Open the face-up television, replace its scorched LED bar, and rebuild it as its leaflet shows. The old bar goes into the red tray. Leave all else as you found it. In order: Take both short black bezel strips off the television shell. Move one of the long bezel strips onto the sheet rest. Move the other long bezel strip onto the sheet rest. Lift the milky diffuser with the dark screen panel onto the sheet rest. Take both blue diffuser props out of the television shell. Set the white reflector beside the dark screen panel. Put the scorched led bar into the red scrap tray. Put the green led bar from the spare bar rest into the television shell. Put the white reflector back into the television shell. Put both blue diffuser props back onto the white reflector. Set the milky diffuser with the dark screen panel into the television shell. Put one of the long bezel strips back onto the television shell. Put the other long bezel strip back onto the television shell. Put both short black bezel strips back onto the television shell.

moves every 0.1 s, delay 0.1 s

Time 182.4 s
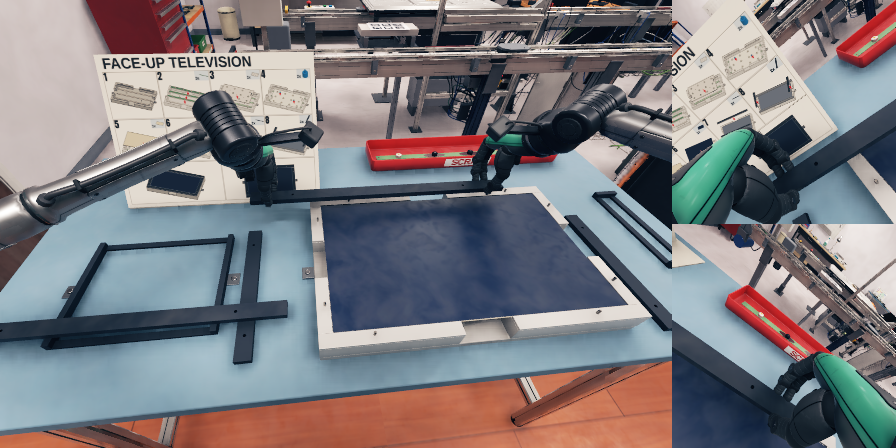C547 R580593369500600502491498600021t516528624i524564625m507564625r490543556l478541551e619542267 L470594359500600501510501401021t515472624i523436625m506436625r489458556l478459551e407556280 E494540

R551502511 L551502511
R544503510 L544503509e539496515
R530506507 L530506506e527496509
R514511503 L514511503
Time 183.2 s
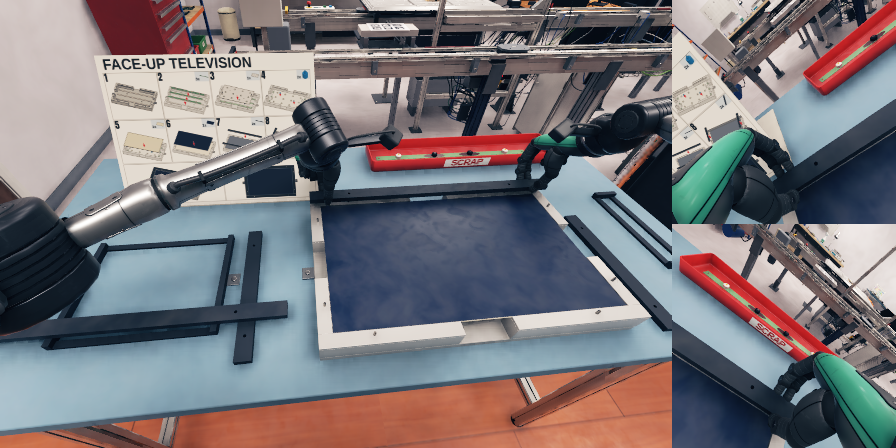C547 R604597374500600502491498600021t516528624i524564625m507564625r490543556l478541551e619543266 L495598365500600502510502401021t515472624i523436625m506436625r489458556l478459551e428557289 E494540

hold
R500502500 L500502500
R500503500t502517495i498491497m499493497l500501500 L500503500
R500504500 L500504500
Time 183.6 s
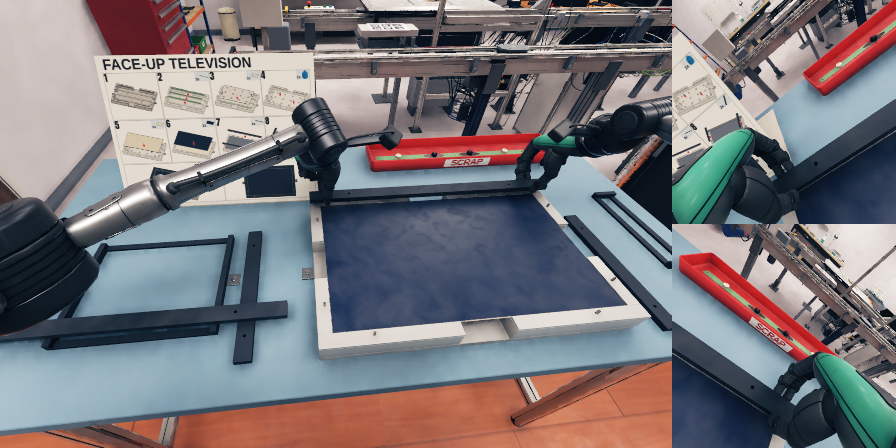C547 R604598375500600502491498600021t516528624i524564625m507564625r490543556l478541551e619543266 L495598365500600502510502401021t515472624i523436625m506436625r489458556l478459551e428557289 E494540

R500504500 L500504500
R500504500 L500504500
R500503500
L499502500
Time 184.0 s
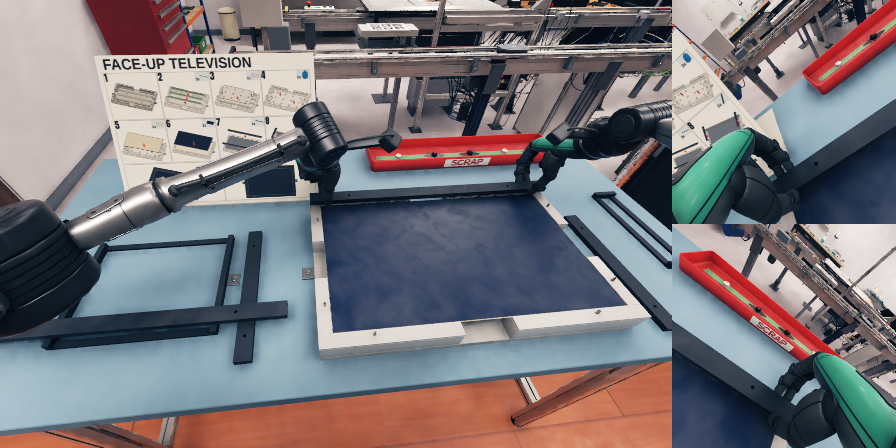C547 R604599375500600502491498600021t516528624i523564625m506564625r490543556l478542551e619543267 L495600365500600502510502401021t515472624i523436625m506436625r489458556l478459551e428558289 E494540

hold
R500501499
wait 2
L500501499
hold
R501500500
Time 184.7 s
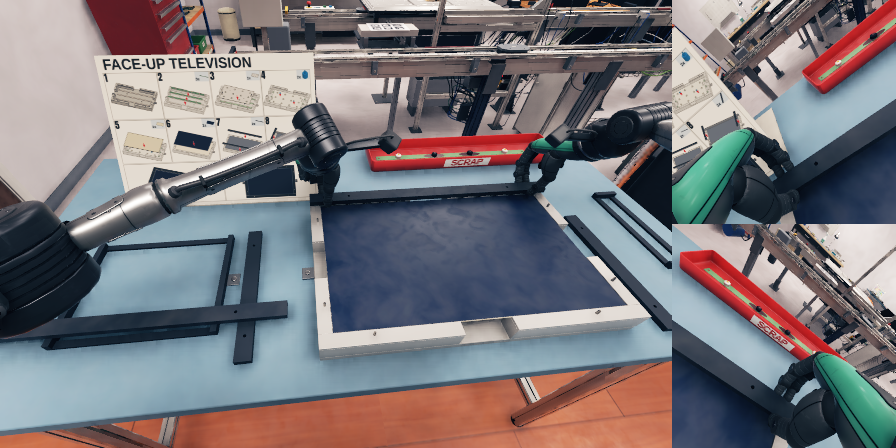C547 R604599374500600502491498600021t516528624i523564625m506564625r490543556l478542551e619543267 L495600365500600502510502401021t515472624i523436625m506436625r489458556l478459551e428558289 E494540

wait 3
R500502500 L500502500
R500504500 L500504500
R500506499 L500506500
R500506499 L500505500
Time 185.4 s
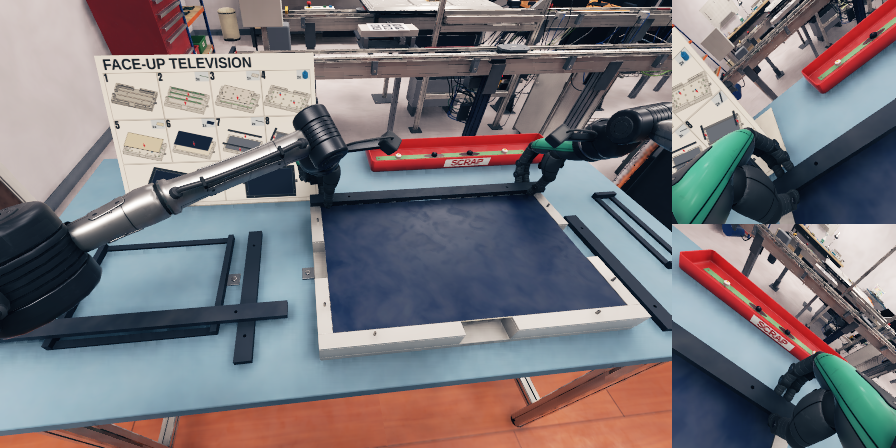C547 R604600375500600502491498600021t516528624i523564625m506564625r490543556l478542551e619544267 L495601365500600502510502401021t515472624i523436625m506436625r489458556l478459551e429558289 E494540

L500503500
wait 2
R501502500t501513497i499493498m500494498 L500501500t501487497i500506498m500506498r500499500
R501501500t500504499i500498499m500498499 Lt500496499i500502499m500502499r500499500
R500500500t500499500i500501500m500501500 L500500500t500501500i500499500m500499500r500501500
Rt500499500i500501500m500501500 Lt500501500i499499500m500499500r500501500
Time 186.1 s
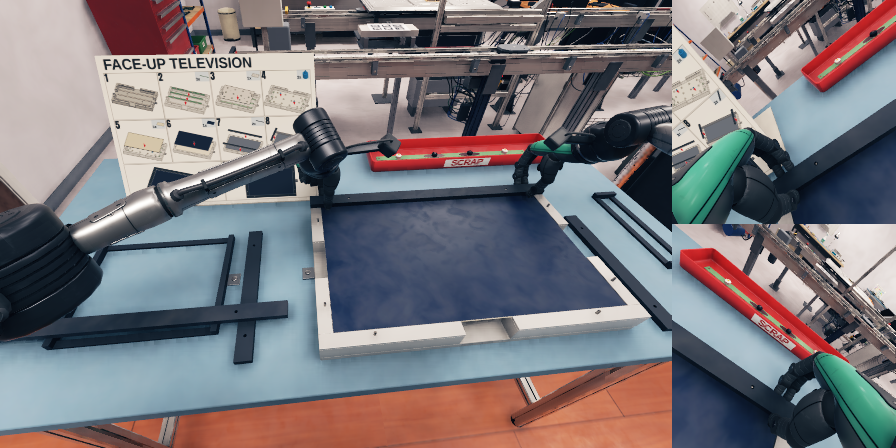C547 R604601374500600502491498600024t516527624i524565625m506566625r490543556l478542551e619544267 L495601365500600502510502401024t515474624i524435625m506435625r490458556l478459551e429558289 E494540

Rt500498500i500502500m500502500 L500500500t500502500i499498500m500498500
R500499499t500498500i500502500m500502500 Lt500502500i500498500m500498500
Rt500494500i500506500m500506500r500499501l500499501 L500499500t500505500i500494500m500494500r500500501l500501501
Ri500506500m500506500r500499502l501498504 Lt500505500i500493500m500493500r500502503
Rr500498506l500499503 Li500495500m500495500r500501506l501502505
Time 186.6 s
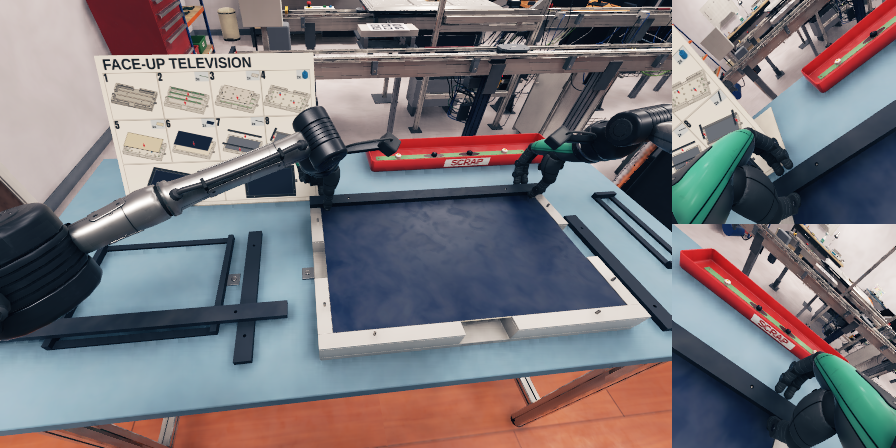C547 R604600374500600502491498600034t516522624i524571625m506571625r490543557l478541552e619543266 L495601365500600502510502401033t515478624i523430625m506429625r490459557l478459552e428558289 E494540

Rr500499504l501498505 Lr500501504l501501504
Rr500498506l500500503 Lr500500503
Rr500499505l500500503 Lr500500502l501500504
R500498500t499500500l500500502 L500499500
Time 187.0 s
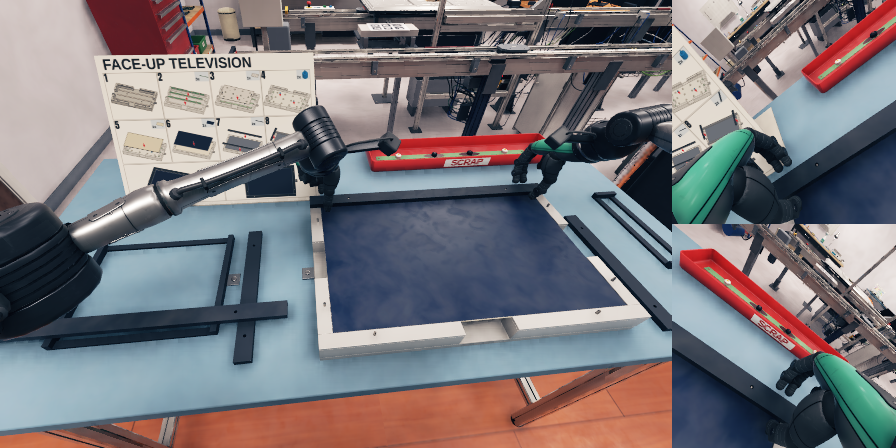C547 R604600374500600502491498600038t516520624i524573625m506573625r490541562l478540556e619543266 L495601365500600502510502401037t515480624i523427625m506427625r490460562l478461555e428558289 E494540

R500486500 L499487499r500500502l501500504
R496475497r500500501l501500501 L495475497r500500502l500500502
R480479488r500500501l501500501 L479479489r500500502
R461491479 L461492480r500500502e459497487
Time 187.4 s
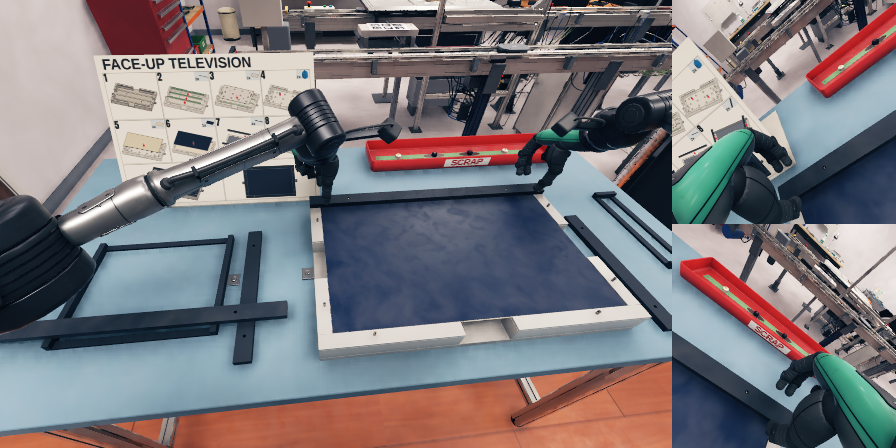C547 R601593372500600502491498600038t515520624i524573625m506573625r490540566l478540558e619542264 L491593363500600502510502401037t515480624i523427625m506427625r490460565l479461560e424556288 E494540

R450499474 L450500474501500500500e449500479
R449500474501500500500l500499501 L448501473e449500474
R450502474 L449502473e452500471
R451502473 L450502473e455497468
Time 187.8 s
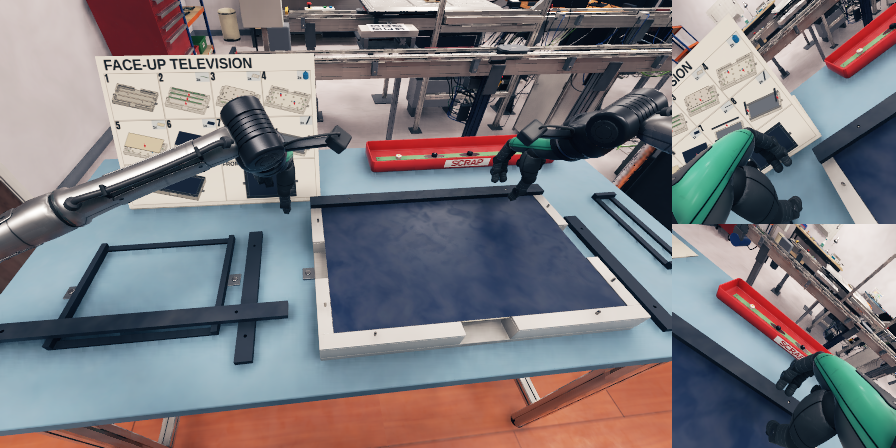C547 R581592362501600503491497600038t515520624i524573625m506573625r490540566l478539559e622541261 L471593353500600504510504401037t515480624i523427625m506427625r490460566l478461560e404556278 E494540

R451502473 L450502473
R450501474 L449501473500499501500
R449501474e495500511 L449502473
R450501474 L449501473
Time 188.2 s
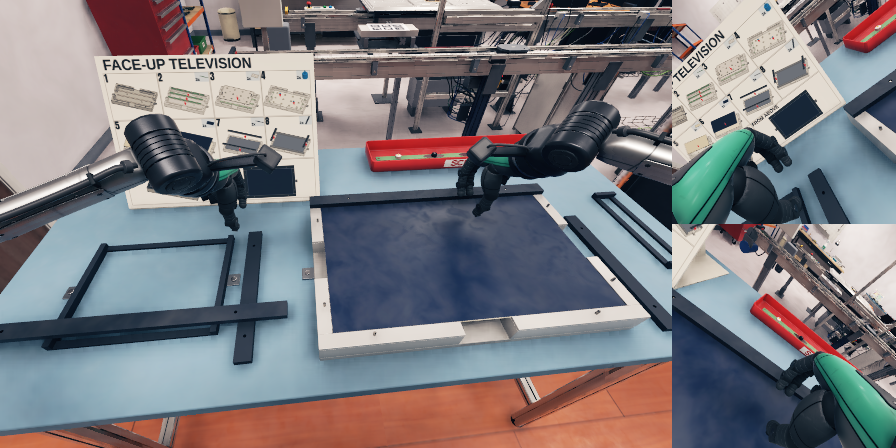C547 R560593352500600503491497600038t515520624i524573625m506573625r490540566l478539560e621542263 L450593341499600504511504401037t515480624i523427625m506427625r490460566l478461560e387554262 E494540

R451501474 L450501473
R451502474500500500500 L450502474
R451500474 L451501474
R450501474 L451501474500500500500
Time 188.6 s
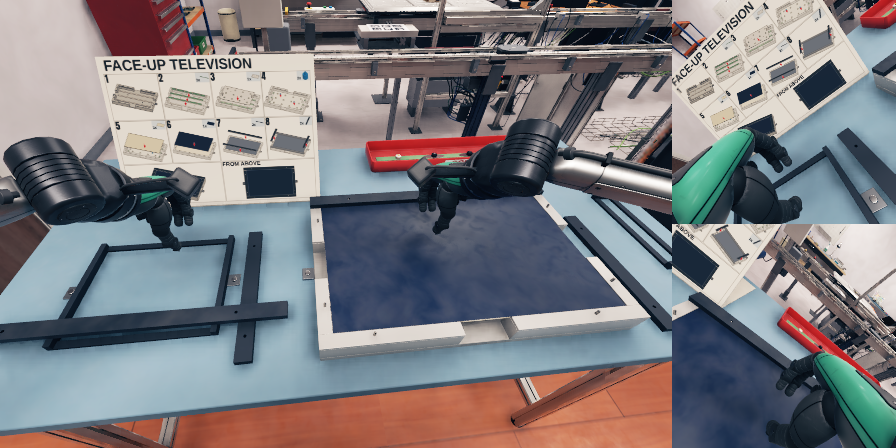C547 R539593341500600504491496600038t515520624i524573625m506573625r490540566l478539560e616544271 L430593330499600504511504401037t515480624i523427625m506427625r490460566l478461560e375548241 E494540

R450501474e478507530 L451501474
R451502474e473505532 L450502474
R451501474501500500500e467506533 L450502473
R450501474e463507533 L451501473500500500500
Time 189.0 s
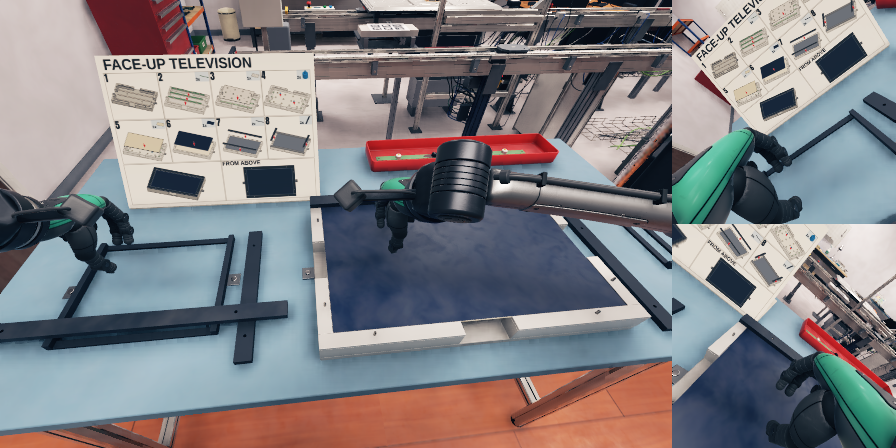C547 R521592332500600504491496600038t515520624i524573625m506573625r490540566l478539560e608546281 L411593321499600505511505401037t515480624i523427625m506427625r490460566l478461560e371539224 E494540

R450501474 L451501473
R451501475 L451501474e509478459
R451501475 L451502474
R451501474 L450501474
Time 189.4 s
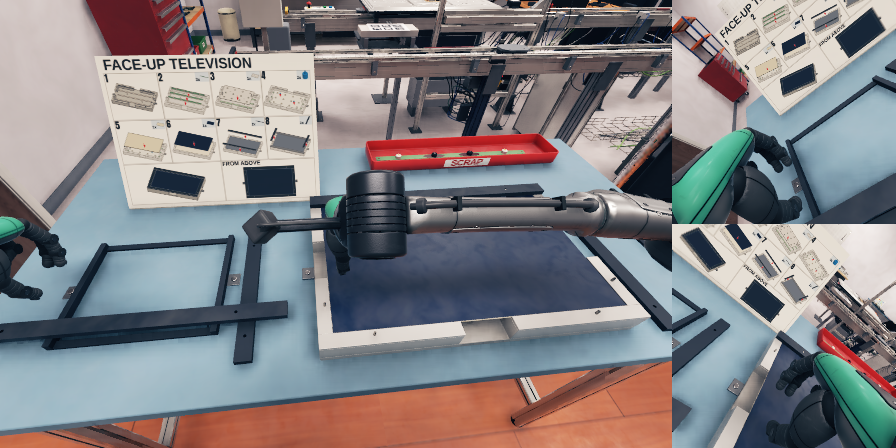C547 R497592320500600505491495600038t515520624i524573625m506573625r490540566l478539560e585551297 L388592308499600505511506401037t515480624i523427625m506427625r490460566l478461560e374526201 E494540

R450501474e445505519 L450502474500500500500
R452503475e445504514 L452503475
R458513478501499501500e453507507 L459513478
R468525483 L469524483500501500500
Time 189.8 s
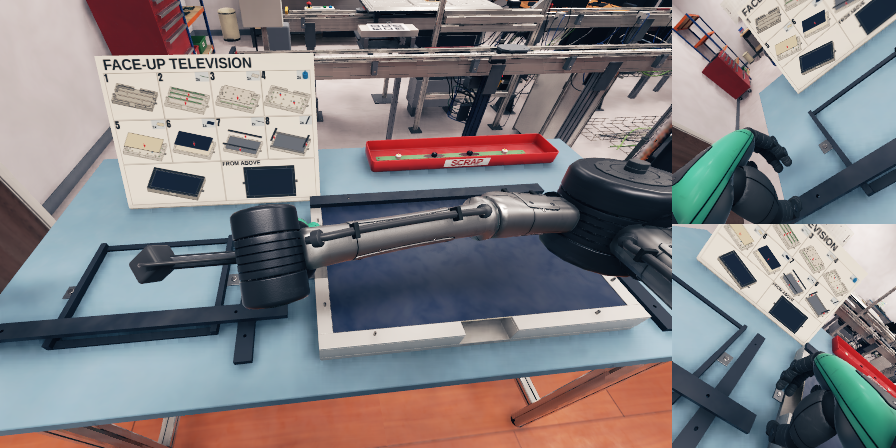C547 R478594310500600505491495599038t515520624i524573625m506573625r490540566l478539560e563554303 L368594298499600506512506401037t515480624i523427625m506427625r490460566l478461560e379520192 E494540

R483531491 L483530491
R494529497500500500500 L495529497
R500519500 L501519500500500500500
hold
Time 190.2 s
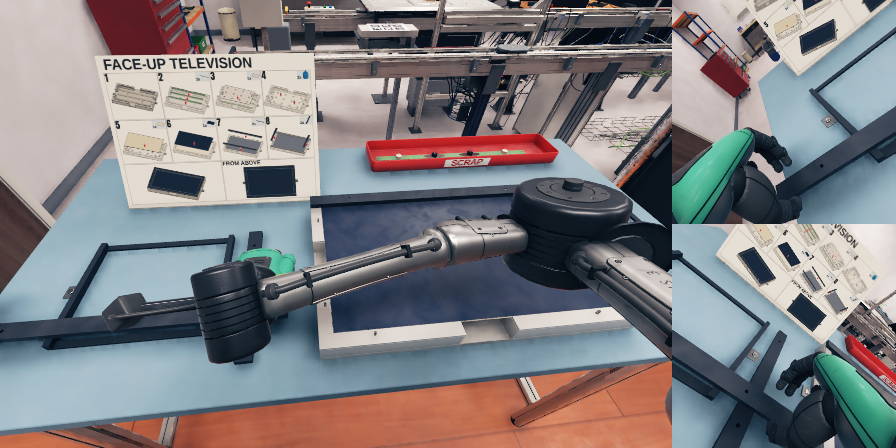C547 R473604307500600506491494599038t515520624i524573625m506573625r490540566l478539560e558559301 L364604295499600506511506401037t515480624i523427625m506427625r490460566l478461560e378522194 E494540

hold
hold
R500505500 L500505501
R500509500 L500509502
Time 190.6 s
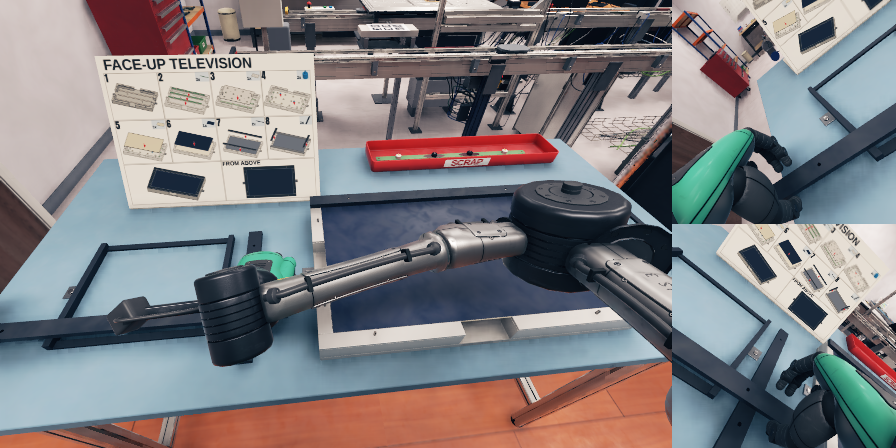C547 R473605308500600506491494599038t515520624i524573625m506573625r490540566l478539560e559559301 L364605295499600506511506401037t515480624i523427625m506427625r490460566l478461560e377522195 E494540

R500510500 L500510501
R500508500 L500508500
R500505500500501500500 L500505500
hold
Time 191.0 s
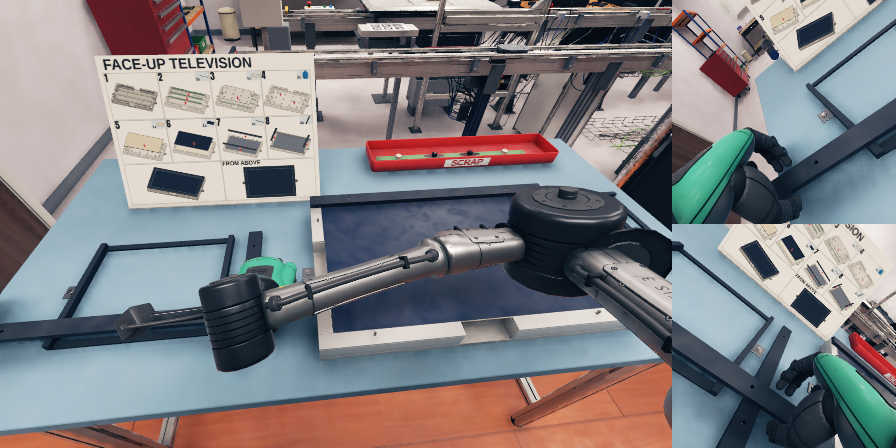C547 R473608307500600506491494599038t515520624i524573625m506573625r490540566l478539560e559561301 L364608296499600506511506401037t515480624i523427625m506427625r490460566l478461560e377523196 E494540

hold
Rt500503500i500497500m500497500 Lt500497500i500503500m500503500
Rt500505500i500495500m500495500 Lt500495500i500505500m500505500
Rt500505500 Lt500495500m500505500
Rt500505500i500495500m500495500 Lt500495500i500505500m500505500
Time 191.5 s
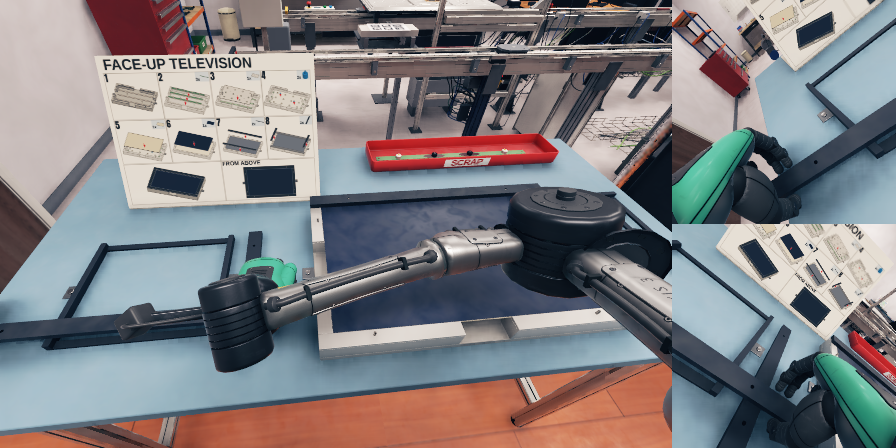C547 R473608308500600506492494599030t515524624i524569625m506569625r490540566l478539560e558561301 L364608296499600506511506401029t515476624i523432625m506431625r490460566l478461560e377523196 E494540

Rt500504500i500495500m500495500 Lt500496500i500505500m500505500
Rt500504500i500495500m500495500 Lt500496500i500505500m500505500
Rt500499500i500495500m500495500 Lt500501500i500505500m500503500
Rt500504499i500498499m500499499 Lt500494498i500502499m500503498l500500499
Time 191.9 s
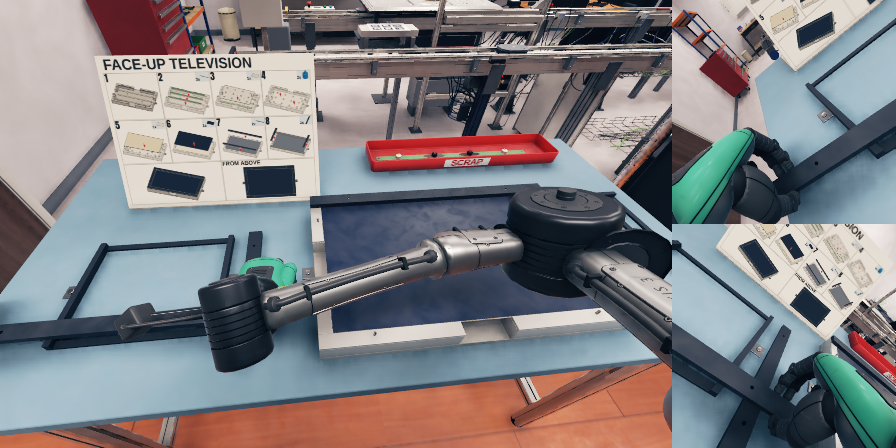C547 R473608308500600506492494599024t515526625i524565626m506565626r490540566l478539560e558561301 L364608296499600506511506401023t515474625i523435626m506435626r490460566l478461560e377523196 E494540

Rt501511497i499496498m500497498r500500498l501501498 Lt501487496i500504498m500505497r500500497l501500497
Rt502519495i499495498m500495497r500500497 Lt502480495i499506498m500507497
Rt502518495i499493498m499493497l501501497 Lt502482495i499507498r500500497
Ri499492498m499492497r500500497 Li499508498r500500497l501500498
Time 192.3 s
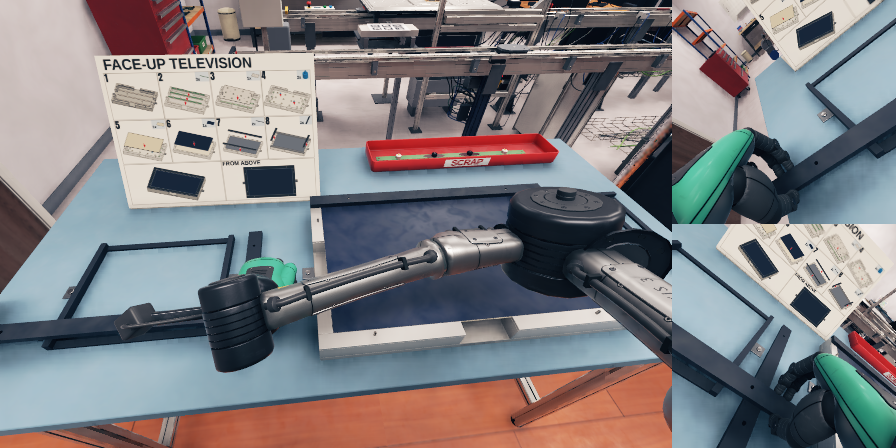C547 R473608308500600506492494599022t515528624i524565625m507565625r490540564l479540558e558561301 L364608296499600506511506401021t515472624i524435625m506435625r490460563l479461557e377523196 E494540

Rr500500497l500500498 Lt501485496m499509497l501500498
Rl500500498 Lr500500497l500500498
Rr500500497l500500498 Lr500500497l500500498
R501499500 L500500500
R501493500r500501497l500501498 L500493500m500508497r500499497l500499498
R501485500e500489504 L501484500
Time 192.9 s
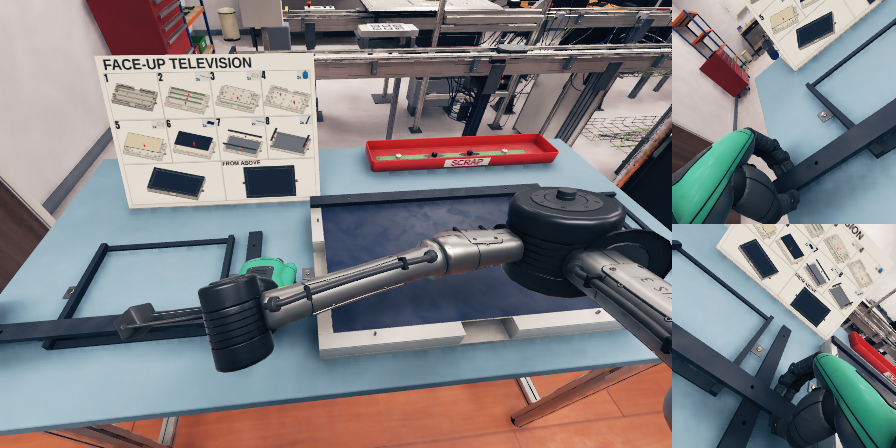C547 R473608307500600506492494599021t515528624i524564625m506565625r490540560l479540554e559561301 L364608296499600506511506401021t515472624i524436625m506436625r490460559l479461554e377523196 E494540

R505473503 L505473504
R512465509r500501498l500501498 L511466509r500499499l500499498
R525472520 L524472520e498503504
R537486530 L537485530e492509516
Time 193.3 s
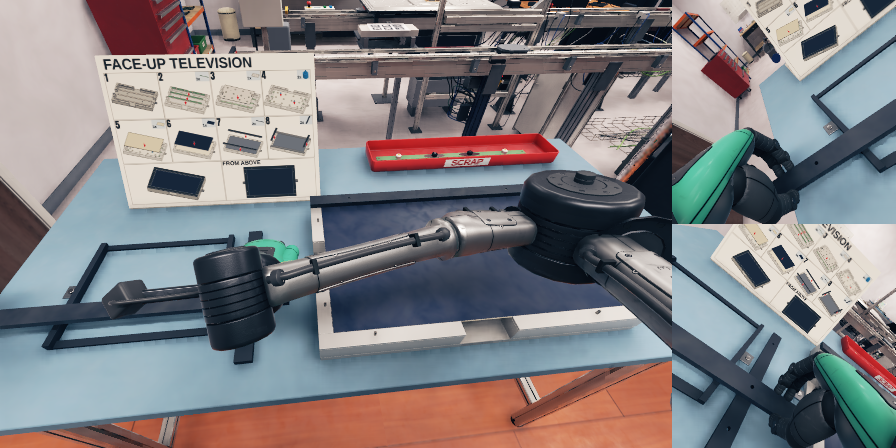C547 R477596310500600506491494599021t515528624i524564625m506565625r490542557l478541552e564555302 L367596299499600506511506401021t515472624i524436625m506436625r490459557l478459552e378521194 E494540

R545496535t501516495r499501499 L544496535r499499499l500499500e488515526
R547500535 L546500535e488518531
R548501532 L547500532
R549501529e549491478 L549501528
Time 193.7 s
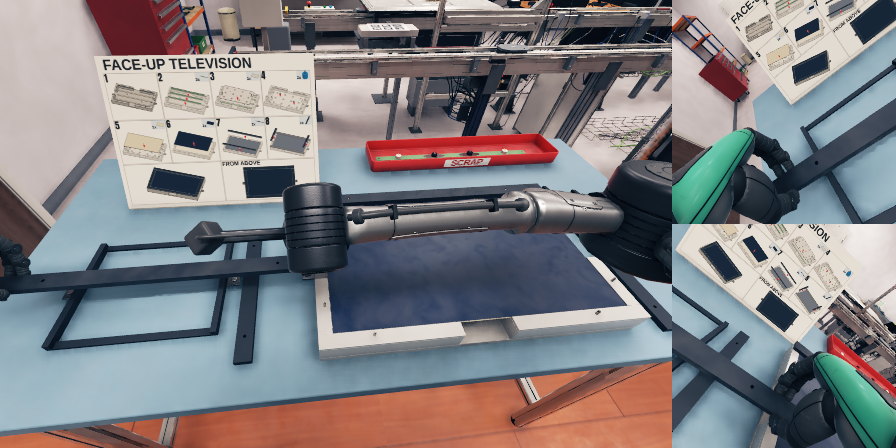C547 R495594324500600505491495599021t515529624i524565625m506565625r490542556l478542551e585551296 L385594313499600506510506401021t515472624i524436625m506436625r490458556l478458551e373529207 E494540

R551500526e547488474 L550500526
R553501524e545489470 L552501523
R554502519e543490467 L554501519
R555501515e540489464 L555501515
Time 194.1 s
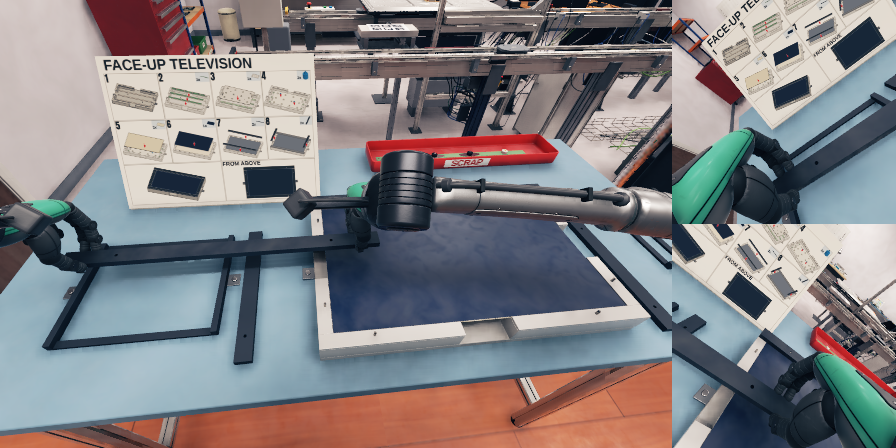C547 R513594333500600505491495599021t515529624i524564625m506565625r490542556l478542551e600548288 L404594322500600505510505401021t515472624i524436625m506436625r489458556l478458551e371536219 E494540

R557501510 L556501510
R557500506 L557500506
R557501500 L557500500
R557501495 L557501495e515517540
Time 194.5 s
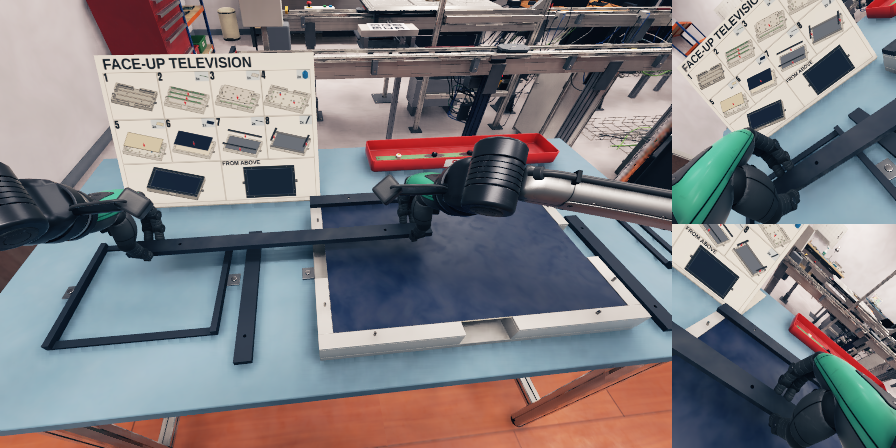C547 R537594338500600505491495599021t515529624i524564625m506565625r490542556l478542551e616544271 L428594327500600505510505401021t515472624i524436625m506436625r489458556l478458551e373546236 E494540

R557501490 L556501490
R556501486 L555501486
R555502483 L554502482
R554501480 L553501479
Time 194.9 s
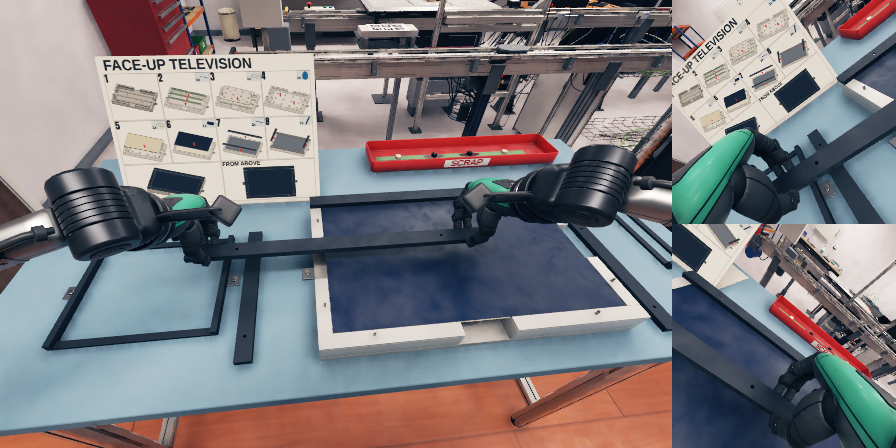C547 R563594333500600506491494599021t515529624i524564625m506565625r490542556l478542551e627536244 L454595323500600505510505401021t515472624i524436625m506436625r489458556l478458551e383556256 E494540

R552501476e503484442 L552501476e531515537
R551501473e498485442 L551501473e535513537
R550501471e493484444 L549501471e539513535
R549502469e489483447 L548501469e544514532
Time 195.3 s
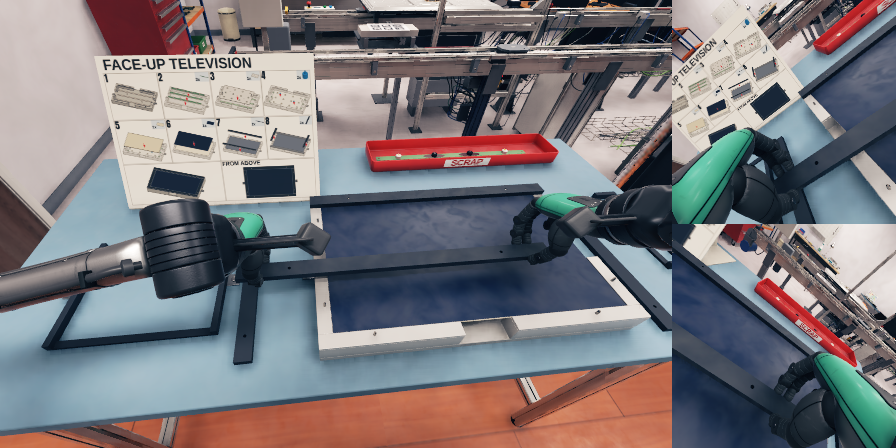C547 R585593323500600506492494599021t515529624i524564625m506565625r490542556l478542551e626529220 L476594313500600505510505401021t515472624i524436625m506436625r489458556l478458551e398563271 E494540

R547501467e485483450 L547501467e548514529
R546501467e483484455 L545501467e550508527
R541503470e483488464 L541502469e547500525
R535505475e486493473 L535504475e540486524
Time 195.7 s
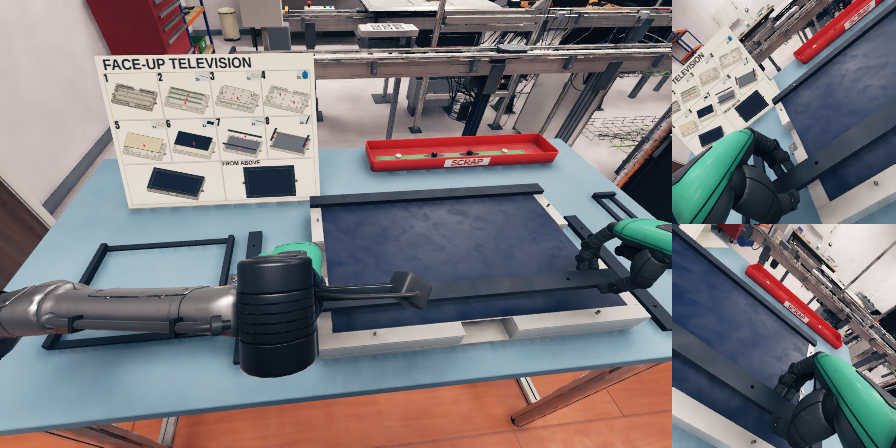C547 R604593309500600506492494599021t515529624i524564625m506565625r490542556l478542551e620523201 L495595299500600505510505401021t515472624i524436625m506436625r489458556l478458551e418566282 E494540

R521510485 L520510485e523480518
R508513494 L507513495e507482510
R500511500 L500510500e499490503
hold
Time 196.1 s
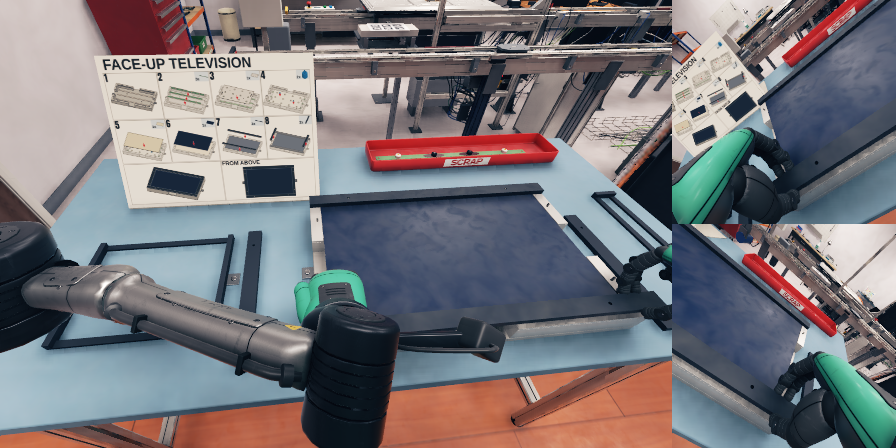C547 R611596304500600506492494599021t515529624i524564625m506565625r490542556l478542551e618522198 L503597294499600505510505401021t515472624i524436625m506436625r489458556l478458551e424561287 E494540

L499501500
R500501499
hold
hold
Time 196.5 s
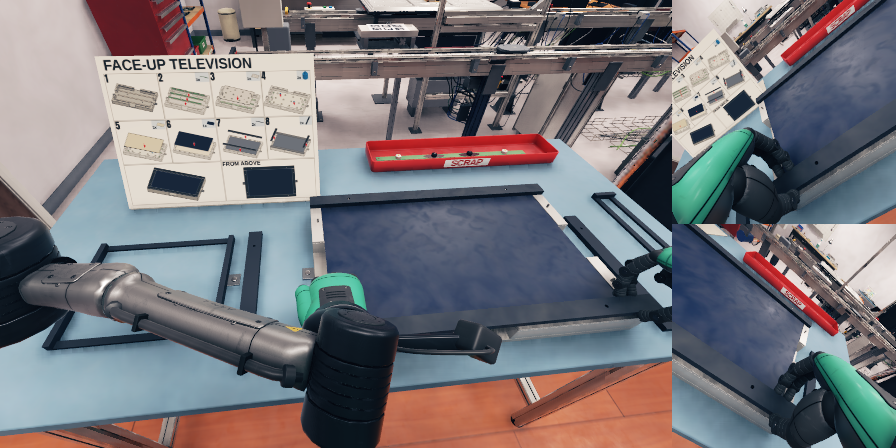C547 R612598304500600505492495599021t515529624i524564625m506565625r490542556l478542551e618523198 L503599294500600505510505401021t515472624i524436625m506436625r489458556l478458551e423560287 E494540

hold
L498501500
hold
L499501500
hold
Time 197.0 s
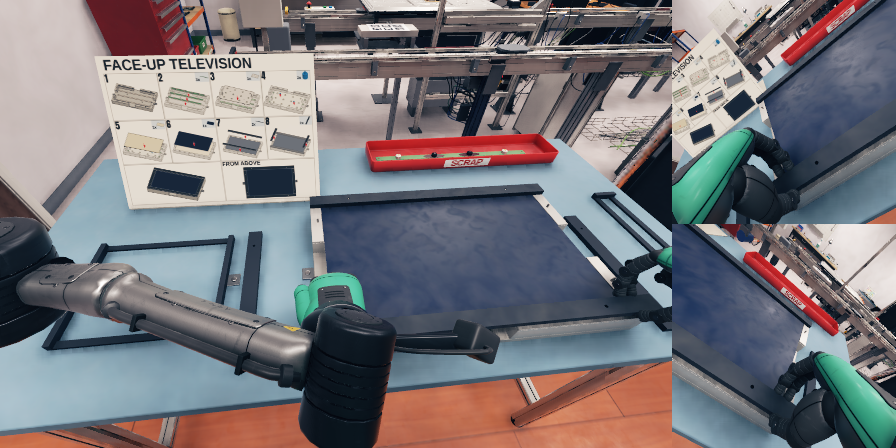C547 R611598304500600505492495599021t515529624i524564625m506565625r490542556l478542551e618522198 L503599294500600504510504401021t515472624i524436625m506436625r489458556l478458551e423560287 E494540

hold
R500502500 L499503500e499496502
R500503500 L499504500e499492503
R500504500 L499504501e498491503
R501504500t500516495i498491497m500492497 L499504501e499490502
R501504500 L499504500e499490503
